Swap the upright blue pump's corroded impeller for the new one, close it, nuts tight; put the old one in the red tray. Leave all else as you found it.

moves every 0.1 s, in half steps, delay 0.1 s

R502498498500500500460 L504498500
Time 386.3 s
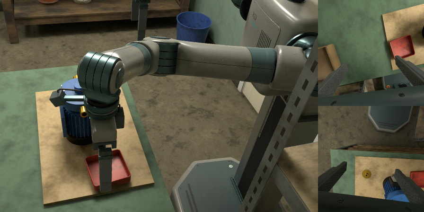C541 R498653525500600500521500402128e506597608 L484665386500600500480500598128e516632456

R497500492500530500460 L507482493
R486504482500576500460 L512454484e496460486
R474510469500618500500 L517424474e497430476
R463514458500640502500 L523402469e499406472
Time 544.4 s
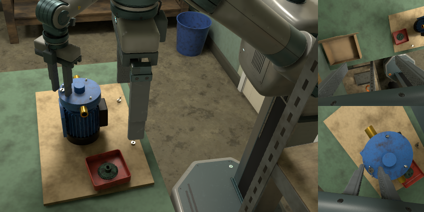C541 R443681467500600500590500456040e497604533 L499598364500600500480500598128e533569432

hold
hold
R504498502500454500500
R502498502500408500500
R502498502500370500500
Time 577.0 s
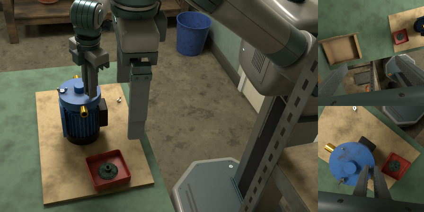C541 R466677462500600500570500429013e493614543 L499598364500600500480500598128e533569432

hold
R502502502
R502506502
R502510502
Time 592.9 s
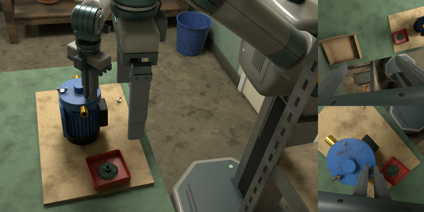C541 R466681462500600500582500442013e493614543 L499598364500600500480500598128e533569432

R502498502500632500500
R502498502500644500500
R502498502500648500500
R502498502500650500500e504488496
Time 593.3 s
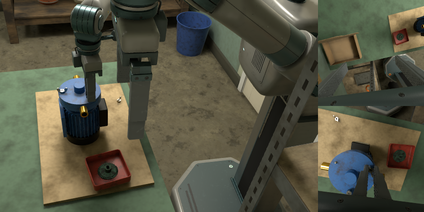C541 R466681462500600500535500406013e493612543 L499598364500600500480500598128e533569432

R502498502500650500500
R502500502500650500500
R502500502500650500500
R502500502500650500500
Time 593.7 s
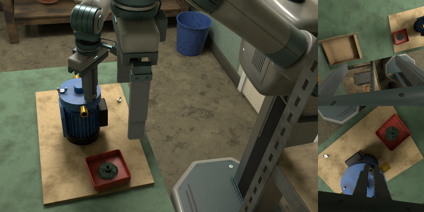C541 R466681462500600500445500417013e493610542 L499598364500600500480500598128e533569432

R502500502500650500500
R502500502500648502500e505484493
R502500502500648502500
R502500502500650502500
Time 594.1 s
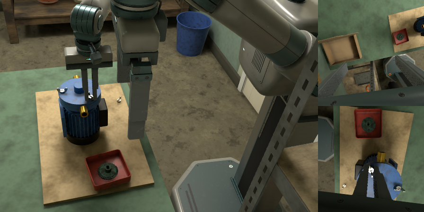C541 R466681462500600500403500475013e494608542 L499598365500600500480500598128e533569432

R502500502500650500500
R502500502500650500500
R502500502500650500500
R502500502500650500500
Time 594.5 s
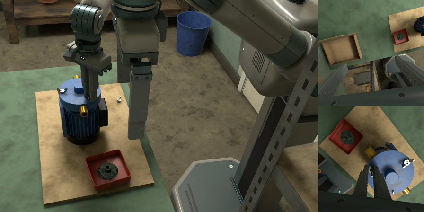C541 R466681462500600500423500564013e495605542 L499598364500600500480500598128e533569432

R502500502500650500500e507478489
R502500502500650500500
R502500502500650500500
R500500502500650500500
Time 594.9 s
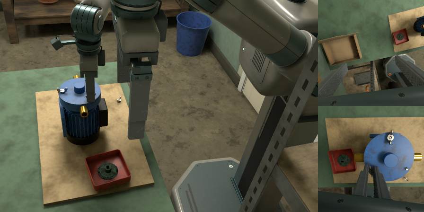C541 R466681462500600500497500600013e496601541 L499598364500600500480500598128e533569432

R500500502500648500500
R500500502500648500500
R502500502500650500500
R502500502500650500500
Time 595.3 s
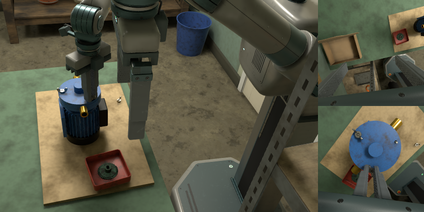C541 R466681462500600500564500577013e497597540 L499598364500600500480500598128e533569432

R502500502500650500500
R502500502500642500500e516472478
R502500502500604500500
R502500502500558500527
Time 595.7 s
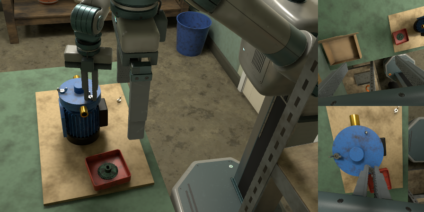C541 R466681462500600500600500495013e499592538 L499598364500600500480500598128e533569432

hold
hold
hold
hold
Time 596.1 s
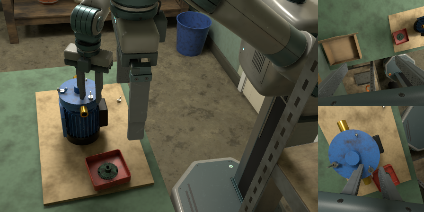C541 R466681461500600500598500479040e500590537 L499598364500600500480500598128e533569432

R502496504
hold
hold
hold
R502498502500454500500
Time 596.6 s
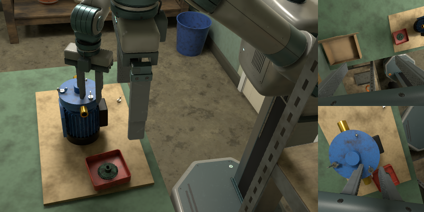C541 R466681462500600500598500479040e500590537 L499598364500600500480500598128e533569432

R502498502500408500500
R502498502500370500500
R500498504500356500500
R500498504500352500500
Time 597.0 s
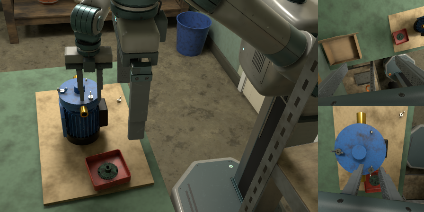C541 R466681461500600500596500527040e499592538 L499598364500600500480500598128e533569432

R502498502500352502500
R502500502500352502500
R502498502500352500500
R502500504500350500500
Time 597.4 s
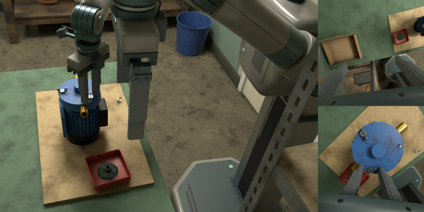C541 R466681462500600500554500584040e497597540 L499598364500600500480500598128e533569432

R502498502500350500500
R502498502500350500500e494524503
R502498502500352500500
R502498504500352500500
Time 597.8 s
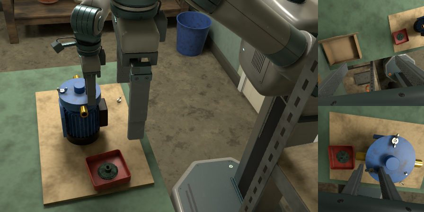C541 R466681462500600500473500596040e495602541 L499598364500600500480500598128e533569432

R502498502500352500500
R502498502500352500500
R502498502500352500500
R502500502500352500500
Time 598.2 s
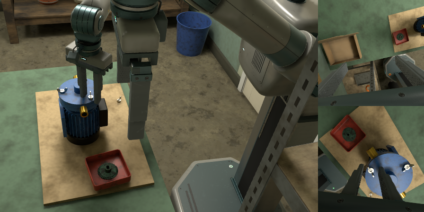C541 R466681462500600500411500545040e495605542 L499598364500600500480500598128e533569432

R502498502500350500500
R502498504500350500500
R502498502500350500500
R502498504500352500500e498516496
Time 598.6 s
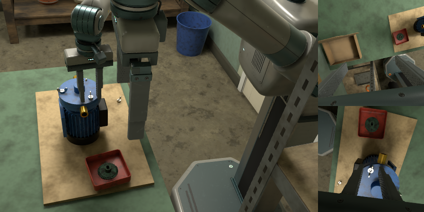C541 R466681462500600500411500454040e494609542 L499598364500600500480500598128e533569432

R502498502500352500500
R502498502500352500500
R502498502500350500500
R502498502500350500500
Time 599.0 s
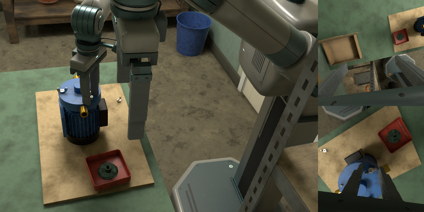C541 R466681462500600500475500403040e493611543 L499598364500600500480500598128e533569432

R502498504500352500500
R502498504500352500500
R502498502500360500500
R502498502500398502500
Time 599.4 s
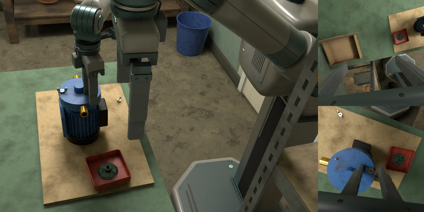C541 R466681462500600500546499411040e493613543 L499598364500600500480500598128e533569432

R502498502500442502460
hold
hold
hold
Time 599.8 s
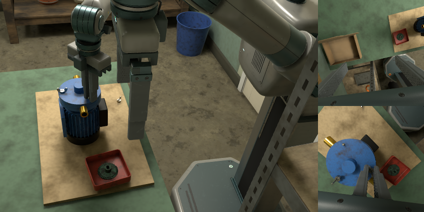C541 R466681462500600500580500440013e493614543 L499598364500600500480500598128e533569432

hold
hold
R502498502500546500500e501496492
R502498502500594500500
R502498502500632500500
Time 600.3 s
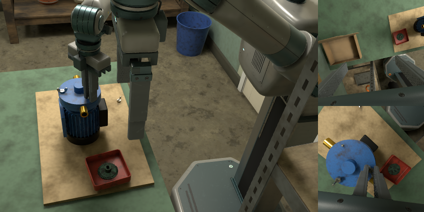C541 R466681462500600500578500437013e493614543 L499598364500600500480500598128e533569432

R502498502500644500500
R502498502500646500500
R502498502500648500500e503490494
R502498502500648500500
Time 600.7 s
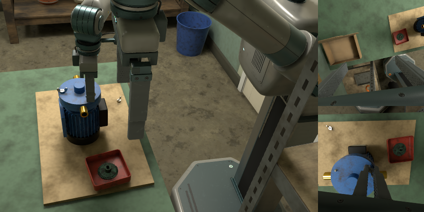C541 R466681462500600500503500400013e493612543 L499598364500600500480500598128e533569432

R502498502500650500500
R502498502500650500500
R502500502500650500500e503488492
R502500502500648500500
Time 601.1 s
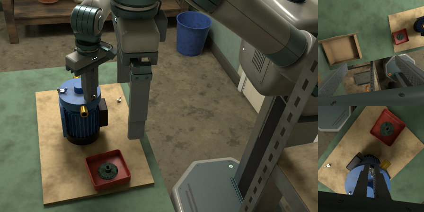C541 R466681462500600500435500424013e493610542 L499598364500600500480500598128e533569432

R502500502500648500500
R502500502500648500500
R502500502500650500500
R502500502500650502500
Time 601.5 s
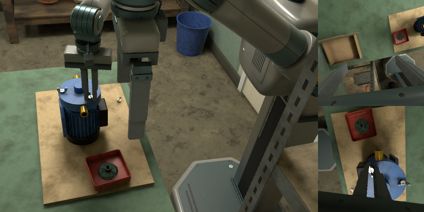C541 R466681462500600500400500507013e494607542 L499598364500600500480500598128e533569432

R502500502500650502500e507480491
R502500502500648500500
R502500502500648500500
R502500502500648500500
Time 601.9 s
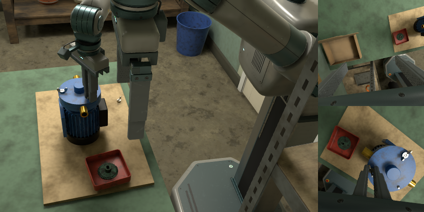C541 R466681462500600500439500579013e495604542 L499598364500600500480500598128e533569432

R500500502500650500500
R500500502500650500500
R500500502500650500500
R500500502500650500500
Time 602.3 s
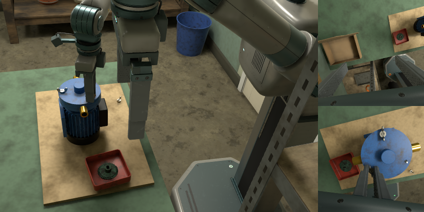C541 R466681462500600500507500600013e496601541 L499598364500600500480500598128e533569432

R500500502500650500500e510474485
R502500502500648500500
R502500502500648500500
R502500502500648500500
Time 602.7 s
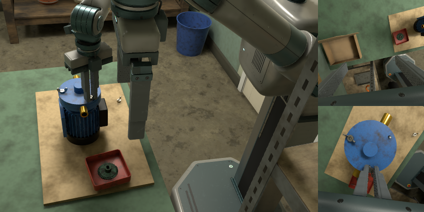C541 R466681462500600500585500553013e498596539 L499598364500600500480500598128e533569432

R502500502500642500500
R500500502500604500500
R502500502502558500527e508492483
hold
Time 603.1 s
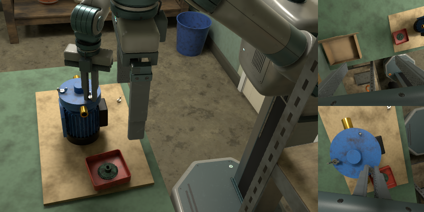C541 R466681462500600500599500488013e500591538 L499598364500600500480500598128e533569432

R502498502
hold
hold
hold
R502498504498456500500
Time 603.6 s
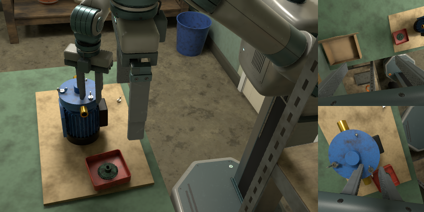C541 R466681461500600500598500479040e500590536 L499598364500600500480500598128e533569432

R502498504498414500500
R502498504500378500500
R502498504500366500500
R502498502500362500500
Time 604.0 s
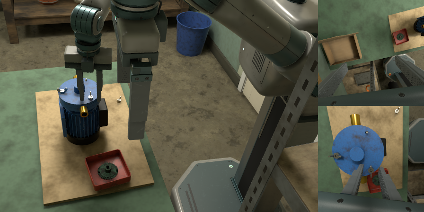C541 R466681462500600500600500506040e499592538 L499598364500600500480500598128e533569432

R500498502500362500500
R502498502500362500500
R502498502500362500500
R502498502500362500500
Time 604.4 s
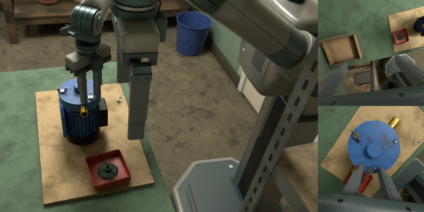C541 R466681462500600500560500580040e497597540 L499598364500600500480500598128e533569432

R502498502498360500500
R502498504498360500500e493524505
R502498504498362500500
R502496504500362500500
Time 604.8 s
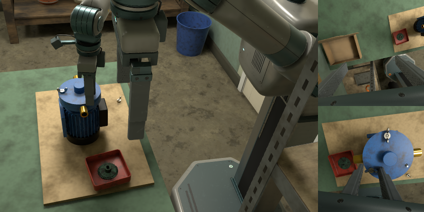C541 R466681462500600500496500600040e496601541 L499598364500600500480500598128e533569432

R502498502500368500500
R502498502500404500500
R500498502500446500460
hold
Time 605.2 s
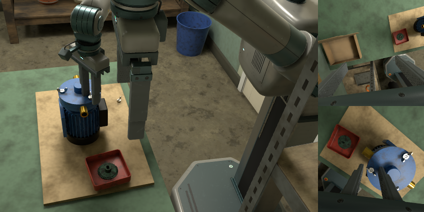C541 R466681462500600500428500570040e495604542 L499598364500600500480500598128e533569432

hold
hold
hold
hold
R502498504498536500500
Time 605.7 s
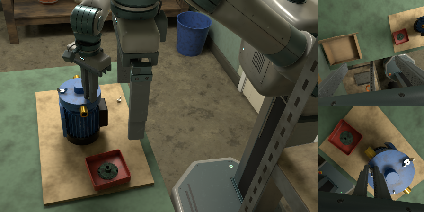C541 R466681462500600500419500558013e495605542 L499598364500600500480500598128e533569432

R502498504498572500500
R502498504500600500500
R502498504500610500500
R502498502500614500500
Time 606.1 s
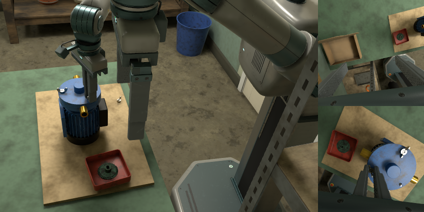C541 R466681462500600500445500584013e495604542 L499598364500600500480500598128e533569432

R502498502500610500500e507482487
R502498502500582500500
hold
hold
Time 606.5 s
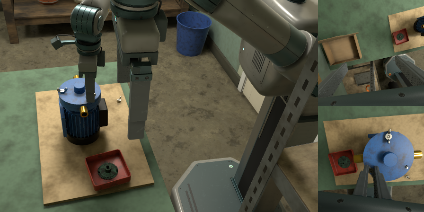C541 R466681462500600500495500600013e496601541 L499598364500600500480500598128e533569432

hold
hold
hold
R502498504500506500527
hold
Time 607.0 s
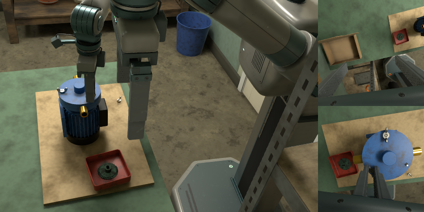C541 R466681462500600500499500600013e496600541 L499598364500600500480500598128e533569432

hold
R502498502
R502490502
R502478502
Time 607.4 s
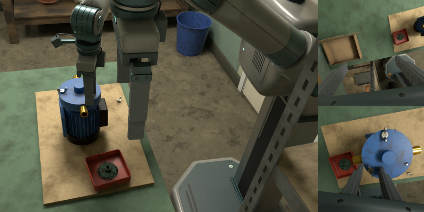C541 R466681462500600500501500600040e496600541 L499598364500600500480500598128e533569432

R502460502
R502448502
R506444515500492500500
R515448539500480500500
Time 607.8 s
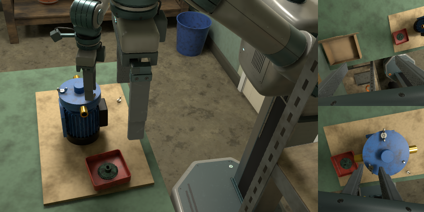C541 R466675462500600500501500600040e497597541 L499598364500600500480500598128e533569432

R527462573500468500500
R537476609500462500500
R544488634500460500500
R549496647500458500500
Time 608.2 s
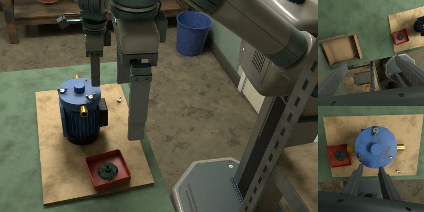C541 R470670473500600500485500599040e497593551 L499598364500600500480500598128e533569432

R553508649500458500500
R553526645500458498500
R550554635502458498500
R542584620502458498500e509548610
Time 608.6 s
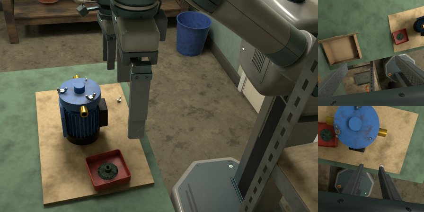C541 R477671497499600499462500593040e497592577 L499598365500600500480500598128e533569432

R535610597502458498500
R527630573502458498500
R522642552502458500500
R514648537500458500500
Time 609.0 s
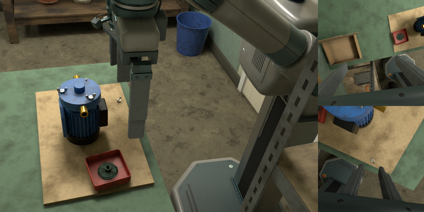C541 R482689513500600500441500581040e498601593 L499598365500600500480500598128e533569432

R511644523500462500500e486586504
R508632513500466500500e487576495
R507612507500474500500e488564487
R504590504
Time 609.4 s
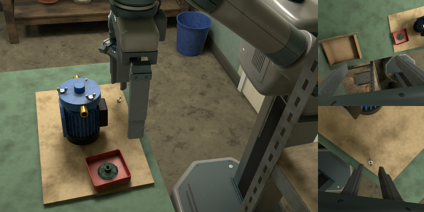C541 R484713517500600500425500567040e496614596 L498598365500600500480500598128e533569432

R504562502
R502534500
hold
hold
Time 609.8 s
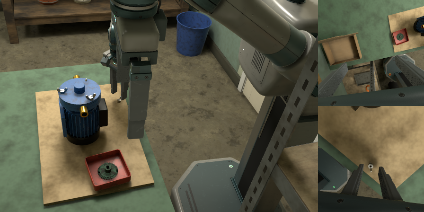C541 R484723517500600500422500563040e495622594 L499598365500600500480500598128e533569432

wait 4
R502498498
hold
hold
hold
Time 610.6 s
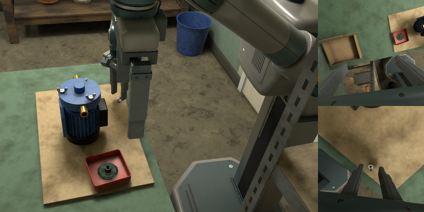C541 R484723517500600500422500563040e495622594 L499598365500600500480500598128e533569432

hold
R504514502500498500500
R504528502
R504540502500496500500
R502538500
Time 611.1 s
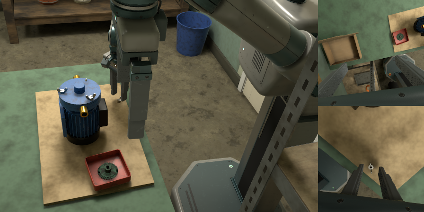C541 R484725517500600500422500563040e495623594 L499598365500600500480500598128e533569432

R502526500
hold
R502502500
hold
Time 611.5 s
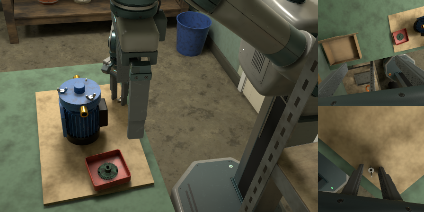C541 R484730517501600500421500562040e495627593 L498598365500600500480500598128e533569432

R502498500500500502460
hold
hold
hold
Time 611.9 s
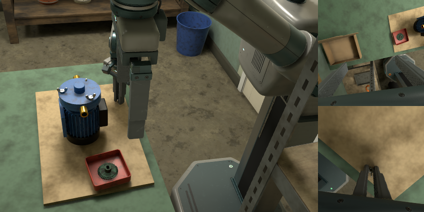C541 R484730517500600500421500562013e495627593 L499598365500600500480500598128e533569432

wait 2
R502480500
R502460500
R502434500500496500500
R502414502500484500500e505450507
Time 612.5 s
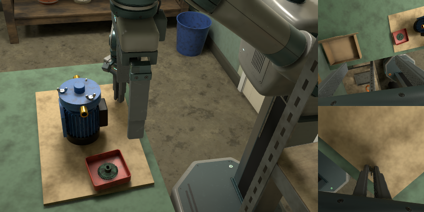C541 R484727516499600500421500562013e495625593 L498598365500600500480500598128e533569432

R502390500500448498500e509430509
R500370498500408500500
R497358492500376500500
R495352489502362500500
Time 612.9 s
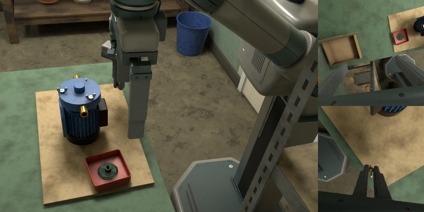C541 R484709516499600500406500534013e496615596 L499598365500600500480500598128e533569432

R490354483502360500500
R483358476502362500500e506440481
R474366463502362498500e500448466
R464374450502362500500
